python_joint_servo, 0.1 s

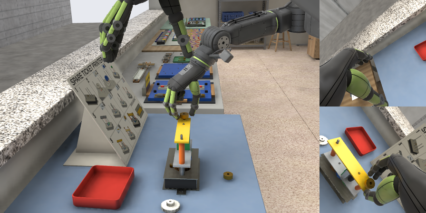R joints 120 73 -126 105 89 -45 12, 496 -346 156, -1 -1 -100, 94 35 -1, 32, tips 15 23 124, 24 70 126, 6 70 126, -10 40 66, -22 40 59. L joints 111 21 -74 80 -106 98 -124, 551 67 410, 0 0 -100, -100 0 0, 96, tips 15 12 123, 21 -106 124, 4 -106 125, -13 -107 122, -28 -104 102. Torso joints 417. Base. Camera 503 619 513, 6 -94 -33, -100 -5 -3
right.servo_j([2.089, 1.271, -2.199, 1.835, 1.554, -0.783, 0.206])
right.gripper.move(0.032)
right.move_thumb(0.015, 0.023, 0.124)
right.move_index(0.024, 0.070, 0.126)
right.move_middle(0.006, 0.070, 0.126)
right.move_ring(-0.010, 0.040, 0.066)
right.move_little(-0.022, 0.040, 0.059)
left.servo_j([1.945, 0.360, -1.284, 1.389, -1.857, 1.705, -2.169])
left.gripper.move(0.096)
left.move_thumb(0.015, 0.012, 0.123)
left.move_index(0.021, -0.106, 0.124)
left.move_middle(0.004, -0.106, 0.125)
left.move_ring(-0.013, -0.107, 0.122)
left.move_little(-0.028, -0.104, 0.102)
torso.move(0.417)
base.move(0.000, 0.000, 0.000)

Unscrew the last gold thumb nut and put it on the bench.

right.servo_j([1.992, 1.274, -2.072, 1.930, 1.235, -0.928, 0.737])
right.move_index(0.024, 0.071, 0.126)
right.move_little(-0.021, 0.040, 0.059)
left.servo_j([1.946, 0.359, -1.284, 1.387, -1.856, 1.705, -2.170])
